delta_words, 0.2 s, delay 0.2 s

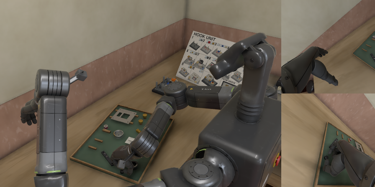R -81 826 705, 0 100 0, -78 0 63, 10, tips 18 29 106, 17 65 108, 7 44 74, -10 40 66, -22 39 59. L -285 520 616, 0 100 0, 78 0 -63, 96, tips 15 12 123, 21 -106 124, 4 -106 125, -13 -107 122, -28 -104 102. Base. Camera 845, -1 55 84, 100 1 0

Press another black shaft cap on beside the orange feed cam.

R down 11 tipaway 0 close 1t500500500i500499500m500500500r500500500l500500500 L right 0 tipaway 0 B500500500
